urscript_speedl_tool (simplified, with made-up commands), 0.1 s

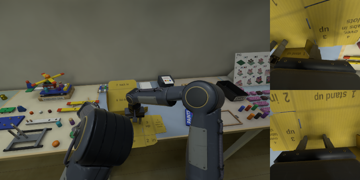R -3 599 433, 0 100 1, -99 0 -12, 54. L -170 574 430, 17 88 44, -97 8 21, 0. Base. Camera 614, 0 62 79, 100 0 0

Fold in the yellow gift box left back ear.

right: speedl(in_tool([0.000, 0.000, 0.000, 0.00, 0.00, 0.00]), a=5)
right: rq_move(130)
left: speedl(in_tool([-0.070, -0.100, 0.047, 0.04, 0.11, 0.29]), a=5)
left: rq_move(255)
set_base([0.000, 0.000, 0.00])
